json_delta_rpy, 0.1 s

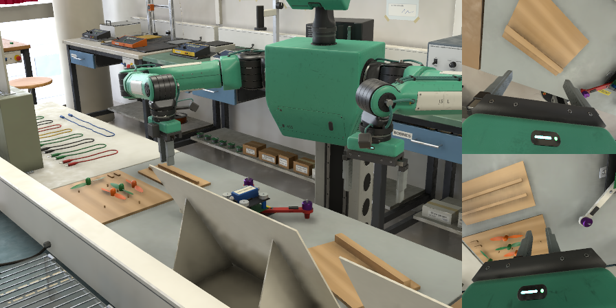R 541 -244 122, 0 1 -100, 34 94 1, 28. L 564 383 171, 0 0 -100, -3 -100 0, 110. Base. Camera 1688 824 680, -76 -56 -33, -58 81 -4

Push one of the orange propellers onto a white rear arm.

{"right": {"position": {"x": 0.4, "y": -25.6, "z": -1.9}}}
